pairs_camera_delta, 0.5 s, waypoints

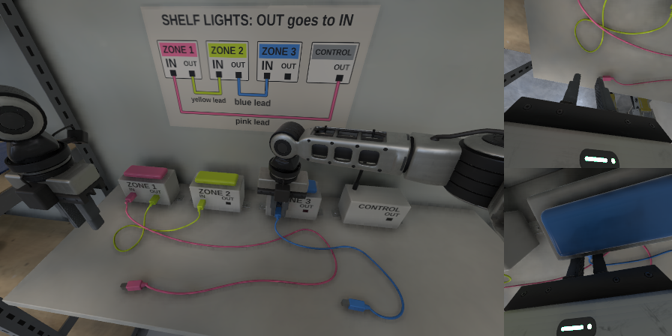R 69 111 537, -2 80 60, 99 10 -10, 15. L -310 99 385, 0 81 59, 99 8 -11, 28. Base. Head -3 36. Camera 451, 0 -81 -59

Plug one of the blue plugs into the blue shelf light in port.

R: position x=-1 y=+2 z=-2 rotation rx=-0.5 ry=+0.0 rz=+0.0 grip=+13 | L: position x=+0 y=+0 z=+0 | base forward=+0 left=+0 turn_left=+0.0
